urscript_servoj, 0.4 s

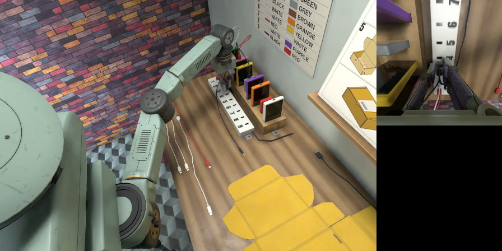R joints -71 100 87 45 88 98 115, 676 521 90, -1 4 -100, -100 -1 0, 14. Torso joints 596. Base. Camera 425 -255 798, 3 66 -75, 94 -27 -20
servoj([-1.2452, 1.7379, 1.5158, 0.7867, 1.5332, 1.7126, 2.0105])
rq_move(225)
set_torso([0.596])
set_base([0.000, 0.000, 0.0000])

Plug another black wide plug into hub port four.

servoj([-1.2132, 1.7283, 1.5101, 0.7061, 1.5139, 1.7358, 2.0536])
rq_move(244)
